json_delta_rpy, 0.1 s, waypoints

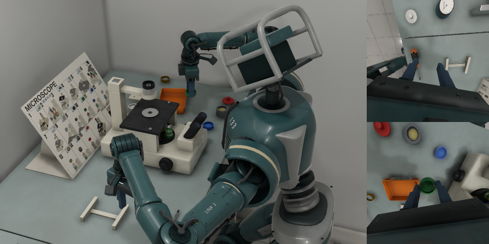R 397 -376 140, 1 -1 -100, -46 89 -1, 41. L 333 318 177, 0 0 -100, 95 -30 0, 48. Base. Camera -154 1234 1161, 28 -78 -56, -94 -33 -1

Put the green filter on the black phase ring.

{"right": {"position": {"x": 21.4, "y": 66.2, "z": 76.5}, "rotation": {"roll": -0.1, "pitch": 0.0, "yaw": 8.4}, "grip": 0.29}, "left": {"position": {"x": 0.1, "y": 0.0, "z": -0.1}, "rotation": {"roll": 0.1, "pitch": 0.1, "yaw": 0.6}}, "base": {"forward": 0.0, "left": 0.1, "turn_left": 0.0}}
